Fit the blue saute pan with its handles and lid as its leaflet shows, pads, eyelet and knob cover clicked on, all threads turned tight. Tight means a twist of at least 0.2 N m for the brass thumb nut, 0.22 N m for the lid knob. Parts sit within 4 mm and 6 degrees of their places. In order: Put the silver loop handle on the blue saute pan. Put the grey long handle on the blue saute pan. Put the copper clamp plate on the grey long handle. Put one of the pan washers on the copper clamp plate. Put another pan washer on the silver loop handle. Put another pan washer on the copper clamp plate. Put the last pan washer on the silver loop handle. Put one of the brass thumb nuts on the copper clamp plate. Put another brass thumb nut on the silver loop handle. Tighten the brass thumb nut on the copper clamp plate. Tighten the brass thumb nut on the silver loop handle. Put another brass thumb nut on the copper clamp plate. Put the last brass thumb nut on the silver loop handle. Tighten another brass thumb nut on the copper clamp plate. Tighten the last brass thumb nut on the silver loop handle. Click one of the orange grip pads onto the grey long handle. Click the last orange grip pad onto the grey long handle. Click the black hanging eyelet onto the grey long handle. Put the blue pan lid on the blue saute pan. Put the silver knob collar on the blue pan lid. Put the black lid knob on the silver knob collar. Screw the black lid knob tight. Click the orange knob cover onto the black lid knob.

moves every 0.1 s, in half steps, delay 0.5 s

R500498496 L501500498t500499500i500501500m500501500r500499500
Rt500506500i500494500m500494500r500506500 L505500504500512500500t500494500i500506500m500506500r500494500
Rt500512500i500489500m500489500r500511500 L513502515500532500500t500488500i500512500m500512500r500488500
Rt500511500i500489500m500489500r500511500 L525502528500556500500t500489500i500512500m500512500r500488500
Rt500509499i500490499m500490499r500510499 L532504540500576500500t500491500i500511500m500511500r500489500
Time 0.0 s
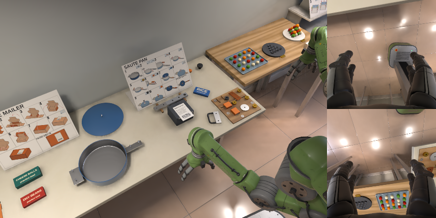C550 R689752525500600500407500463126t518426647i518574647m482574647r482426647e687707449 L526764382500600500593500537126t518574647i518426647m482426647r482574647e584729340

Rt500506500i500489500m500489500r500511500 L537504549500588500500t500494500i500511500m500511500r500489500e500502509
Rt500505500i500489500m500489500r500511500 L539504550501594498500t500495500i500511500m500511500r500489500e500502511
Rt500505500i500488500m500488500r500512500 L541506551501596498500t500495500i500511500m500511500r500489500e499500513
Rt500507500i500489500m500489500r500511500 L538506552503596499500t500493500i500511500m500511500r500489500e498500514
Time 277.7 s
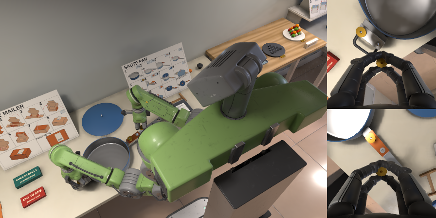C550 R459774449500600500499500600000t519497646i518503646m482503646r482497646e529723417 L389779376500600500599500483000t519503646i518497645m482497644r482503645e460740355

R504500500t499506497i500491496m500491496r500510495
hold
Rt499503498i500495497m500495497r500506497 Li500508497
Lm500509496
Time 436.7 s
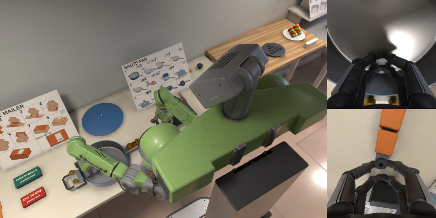C550 R489791463499600501427499568020t518481646i518518647m482506646r482495646e548744417 L393802400500600500555500417000t519508645i518499645m482497645r482506645e460746364

hold
R498504499
hold
hold
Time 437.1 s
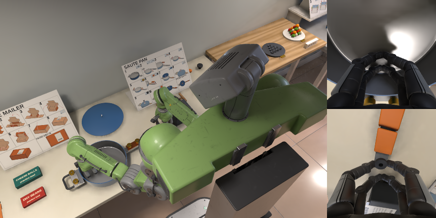C550 R489791464500600500427500568020t518481646i518517646m482506646r482495646e548744417 L393802400500600500555500417000t519508645i518499645m482497645r482506645e460746364

R498494499
R498482499
R497474501
R497474501
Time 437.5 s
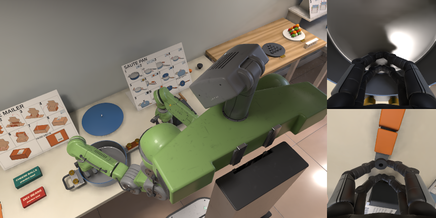C550 R489791464500600501427499568020t518481646i518517647m482506646r482495646e548744417 L393802400500600500555500417000t519508645i518499645m482497645r482506645e460746364

R497484501t500513495i500480491
hold
hold
R499502502
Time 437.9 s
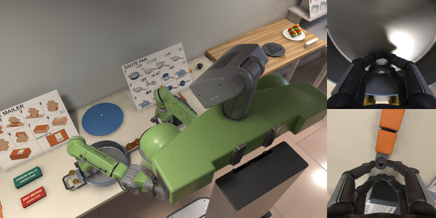C550 R489789463500600501427499568020t518481646i518517647m482506646r482495646e548744417 L393802400500600500555500417000t519508645i518499645m482497645r482506645e460746364

hold
hold
R499512502498500499500
R499522502
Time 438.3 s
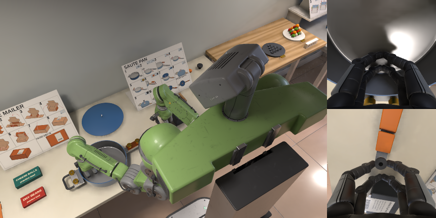C550 R489786463500600501427499568020t518481646i518517646m482506646r482495646e547742417 L393802400500600500555500417000t519508645i518499645m482497645r482506645e460746364

R499524502
R499518502
R499516502
R497514501
R497510501
hold
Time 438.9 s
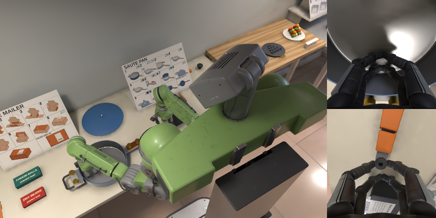C550 R489788463500600500427500568020t518481646i518517646m482506646r482495646e547743418 L393802400500600500555500417000t519508645i518499645m482497645r482506645e460746364

hold
Rt500507498i500490497m500491496r500509496 L503524503
R500502500t500501500i500499500m500499500r500501500 L505528504
R501490498t500499500i500501500m500501500r500499500
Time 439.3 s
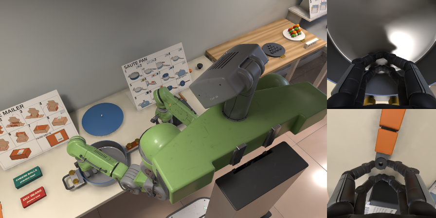C550 R489791463500600500427500568020t518481646i518517646m482506646r482495646e548744417 L393802400500600500555500417000t519508645i518499645m482497645r482506645e460746364

R498480499t500498500i500501500m500501500r500499500
R497484501i500501499m500502499r500498499
Rt500497499i500502499m500502499r500498499
R497502501t500495500i500505500m500510500r500490500
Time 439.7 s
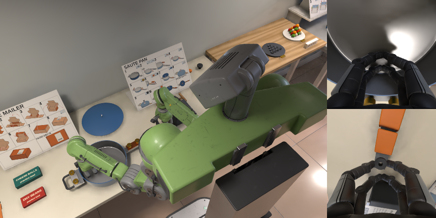C550 R489791463500600500427500568021t518480646i518517646m482506646r482495646e548744417 L393802400500600500555500417000t519508645i518499645m482497645r482506645e460746364

Rt500503500i500498501m500499501r500501501
Rt500504501
R497502503m500496500r500504500
Rt500505500i500495500m500495500r500506500
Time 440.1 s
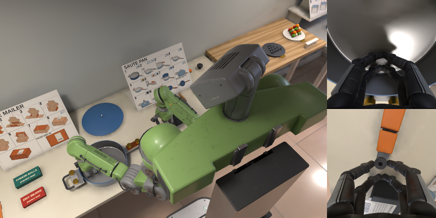C550 R489788463500600500427500568025t518478647i518519646m482508646r482492646e548743417 L393802400500600500555500417000t519508645i518499645m482497645r482506645e460746364

Rt500506500i500495500m500495500
Rt500506500i500495500
Rt500505500i500495500
Rt500506500i500495500
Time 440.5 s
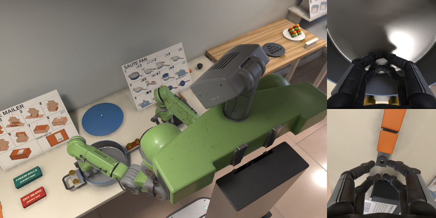C550 R489788463500600500427500568024t518479647i518519647m482509647r482491647e548743417 L393802400500600500555500417000t519508645i518499645m482497645r482506645e460746364

Rt500506500i500494500
Rt500506500i500494500
Rt500506500i500494500
R497508503t500506497i500491496m500488495r500512495
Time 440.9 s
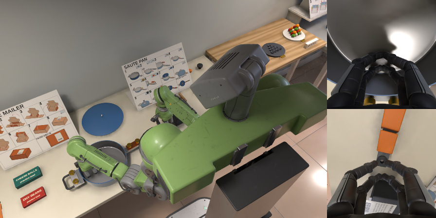C550 R489788463500600500427500568012t518486647i518514647m482507647r482493648e548743417 L393802400500600500555500417000t519508645i518499645m482497645r482506645e460746364

R497514503t500518490i500474484m500471483r500529483
R497520503t500521487i500470480m500468479r500532479
R499522502t500524486i500467478m500464475r500536475
R499528502t501524485i500466477m500464474r500536473
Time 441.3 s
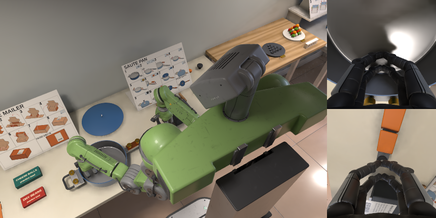C550 R489788463500600500427500568000t518493647i518508647m482507648r482493648e548743417 L393802400500600500555500417000t519508645i518499645m482497645r482506645e460746364

R498532504t501524485i500465476m500463473r500537473
Rt501525485i500465475m500462472r500538472 L505530504
Rt501525484i500464474m500461471r500539471
Rt501526484i500463473m500461470r500539470
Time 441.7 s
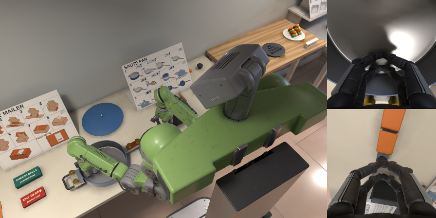C550 R489789463500600500427500568000t518495645i518505645m482505647r482495647e548744417 L393802400499600500555501417000t518507645i518498645m482497645r482506645e460746364

Rt501527483i500462472m500460469r500540469
Rt501527482i500461471m500459467r500541467
R497518501t501528481i500460470m500458466r500542466
R497510501t500529481i500460469m500458465r500543465
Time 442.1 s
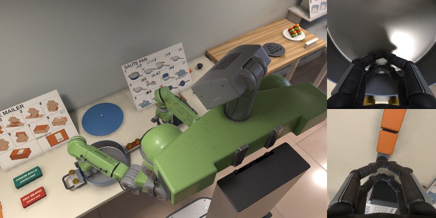C550 R489790463498600500427499568000t518496645i518505645m482505647r482495647e548744417 L393801400499600501555501417000t518507645i518498645m482497645r482506645e460746364

R499504502i500459468m500457465r500543464 Lt500470481
R499498502t500528481i500460469m500458466r500542465 L504528502
R497496503t500518488i500471480m500469478r500531477 L504524502
R495498502t501498498i500496495m500495494r500505494 L504518502
R497512501t501483502i500516501m500516500r500484500
R498522499t500483502i500518502m500518501r500482501
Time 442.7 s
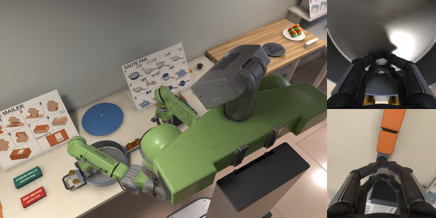C550 R489789463499600499427500568000t518496645i518505645m482504646r482495647e548744417 L393802400499600501555501417000t518507645i518498645m482497645r482506645e460746364

R500518500t500485503r500484502
Rt500485503i500514503
Rt500485504
Rt500484505i500503501
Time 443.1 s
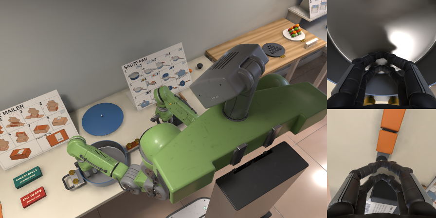C550 R489789463500600500427500568000t518494645i518505645m482505646r482495646e548744417 L393802400500600500555500417000t518507645i518498645m482497645r482506645e460746364

Rt500492505i500497500m500497500r500503500
Rt500497504i500494500m500495500r500506500
Rt500499503i500494500m500495500
Rt500500503i500494500m500495500r500506500
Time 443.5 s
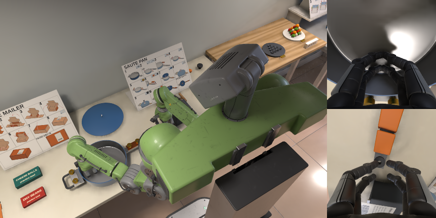C550 R488790463499600500427500568019t518486643i518521646m482521647r482478647e548744417 L393802400499600500555501417000t518507645i518498645m482497645r482505645e460746364

Rt500500503i500494500m500495500r500506500
Rt500500503i500494500m500495500r500506500
Rt500500502i500494500m500494500r500506500
Rt500501502i500494500m500494500r500506500
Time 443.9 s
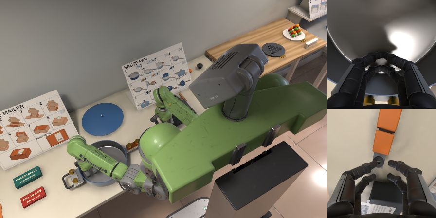C550 R488790463499600500427500568021t518485644i518522647m482520647r482479647e548744418 L393802401499600500555501416000t518507645i518498645m482497645r482505645e460746364

Rt500501502i500493499m500494500r500506500
Ri500492499m500494500r500506500
Rt500503501i500491499m500495500
Rt500504500
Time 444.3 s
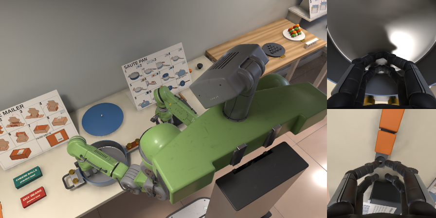C550 R489789463499600499427500568010t518489645i518515647m482514647r482486647e548744418 L393802400499600501555501417000t518507645i518498645m482497645r482506645e460746364

Rt500505500i500496498
Rt500506500
hold
Rt500504498i500488496m500492497r500508497
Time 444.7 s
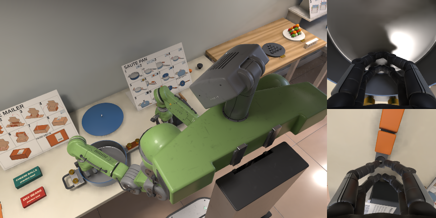C550 R489789463499600499427500568007t518490646i518513648m482508647r482493647e548744418 L393801400499600501555501417000t518507645i518498645m482497645r482506645e460746364

Rt501504498i500485495m500490496r500510496
R499516502
R502512501m500491496r500509496
R505504498t500502499
R505494498
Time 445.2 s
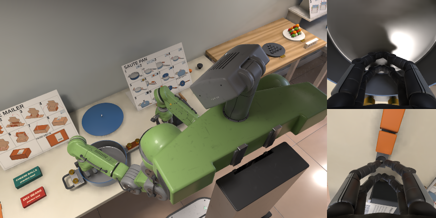C550 R489789463499600499427500568006t518492647i518514649m482507648r482493648e548744417 L393801400499600500555501417000t518507645i518498645m482497645r482506645e460746364

R503482499
R501474498
R501482498
R500494500
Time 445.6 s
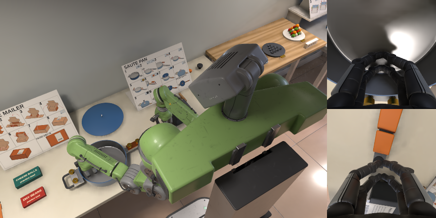C550 R488789463499600499427500568000t519494646i518509647m482506648r482494648e548744418 L393802401499600501555501417000t518507645i518498645m482497645r482505645e460746364

hold
hold
Rt500501500i500495498m500493497r500507497
hold
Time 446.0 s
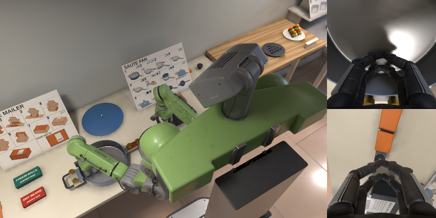C550 R489785463500600500427500568000t519494645i518506647m482506647r482494648e548743417 L393802401499600500555501417000t518507645i518498645m482497645r482505645e460746364

R501500498
Rm500494497r500506497
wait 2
R498494499t500501499i500497498m500496497r500504497 L507508494
R498488499t500496500i500503499m500503498r500497498 L506498492
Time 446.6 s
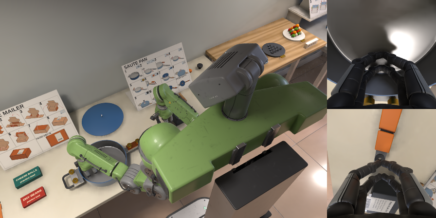C550 R489785463500600500427500568000t519493646i518506647m482506648r482494648e547742418 L393802401499600500555501417000t518507645i518498645m482497645r482505645e460746364

R501490498t500491500i500510500m500511499r500489499 L504486491
Rt500490501i500512500m500513500r500487500 L503476488
L504464491
Rm500505501r500495501 L503454493
L502438495
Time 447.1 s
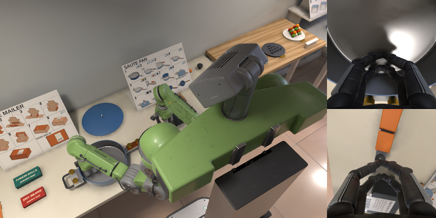C550 R489785463500600500427500568000t519493646i518506647m482506647r482494647e547742418 L393802401499600500555501416000t518507645i518498645m482497645r482505645e460746364

L502424496
L501428498
Rm500499500r500501500 L500444500t500473483i500536471m500537471r500461471
L503470499t500479488i500529480m500529480r500469480
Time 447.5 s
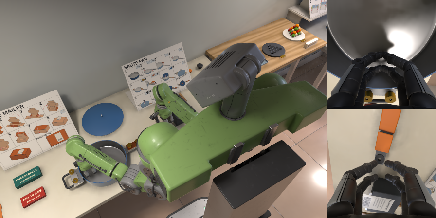C550 R489784463500600500427500568017t519483646i518516646m482517646r482482646e548742417 L393797399500600500555500417000t518507645i518498645m482497645r482506645e461746363

Lt500486492i500521487m500521487r500477487
L504498500t500493496i500511494m500511493r500487493
Lt500500499i500501499m500501498r500497498
Lt500500499i500499500m500501499r500499499
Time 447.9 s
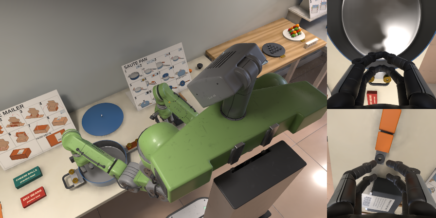C550 R489784463500600500427501568020t519482647i518518646m482519647r482481647e548742417 L393783398499600501555501417000t518507645i518498645m482497645r482506645e459741363

Lt500500499m500501499
R504498500
R505498498 Lt500499500
R505498498 Lt500488494i500517490m500518490r500482490
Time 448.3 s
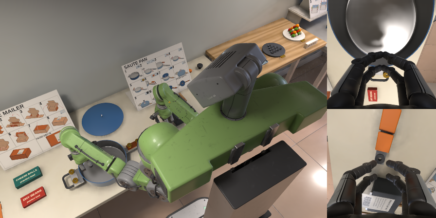C550 R489784463500600500427500568020t519482647i518518646m482518647r482482647e548742417 L393780398500600500555500417000t518508645i518498645m482496645r482506646e459739364

Lt500477486i500531476m500532477r500468476
Lt500474483i500534472m500535472r500465472
Lt500482489i500526482m500527482r500473482
Lt500490494i500516490m500517490r500483490
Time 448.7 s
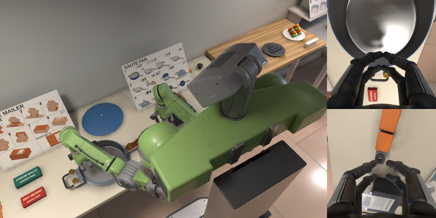C550 R489784463500600500427500568020t519482647i518518646m482518647r482482647e548742417 L393780398500600500555500417000t518510645i518496646m482494645r482507646e459739364

Lt500498499i500510494m500509495r500491495
Lt500515506i500483507m500487505r500515506
Lt500550508i500457511m500453510r500542509
Lt500563502i500434506m500438506r500562505
Li500440497m500448500r500552500
Lt500525494i500463492m500464492r500537493
Lt500510496i500484494m500482494r500516494
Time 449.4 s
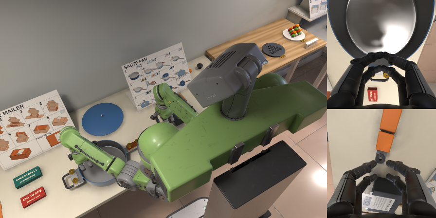C550 R489783463500600500427500568020t519482647i518518646m482518647r482482647e548742417 L393780398500600500555500417000t518509644i518498644m482495643r482506644e458739364

Lm500492497r500506497
L504498500t500498500i500500499m500500499r500500499
R517494490 L511498516500514500500t500491501i500508500m500508500r500495498
R538486477 L518498538500534500500t500486501i500512500m500513500r500491498
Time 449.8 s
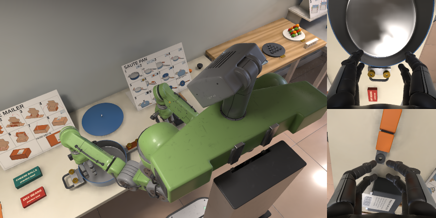C550 R489783463500600500427500568020t519482647i518518646m482518647r482482647e548742417 L393780398500600500555500417114t519568649i518439653m482440652r482561652e459739364

R567480462 L527500564500556500500i500510499m500510499r500492497
R589474447 L536500583500574500500t500492499i500508499m500508499r500496497
R603472438 L541500596500586500500t500494499i500509499m500509499r500493498
R610468434 L543500602502590501500t500494500i500510500m500510500r500490500
